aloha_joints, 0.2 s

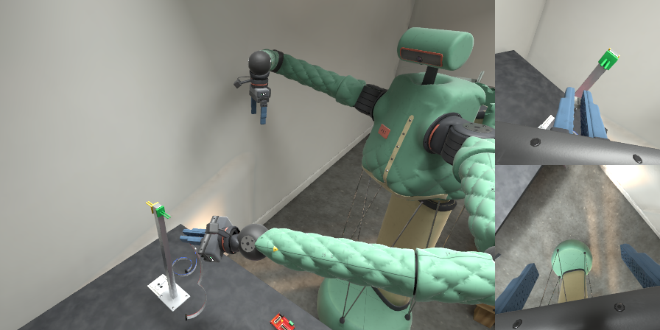R joints 109 54 -90 118 -73 98 -114, 646 -222 1321, 0 0 -100, 0 -100 0, 110. L joints 88 52 -99 93 53 -6 54, 999 225 1167, 76 -59 -26, -52 -80 30, 10. Torso joints 787. Camera 1008 829 1737, -25 -83 -50, -96 28 1
[1.536, 0.900, -1.721, 1.615, 0.930, -0.098, 0.937, 0.09, 1.911, 0.941, -1.571, 2.068, -1.268, 1.712, -1.992, 1.00, 0.787]

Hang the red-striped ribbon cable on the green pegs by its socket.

[1.666, 0.870, -1.893, 1.568, 0.951, 0.104, 0.894, 0.00, 1.911, 0.942, -1.571, 2.068, -1.268, 1.712, -1.992, 1.00, 0.787]
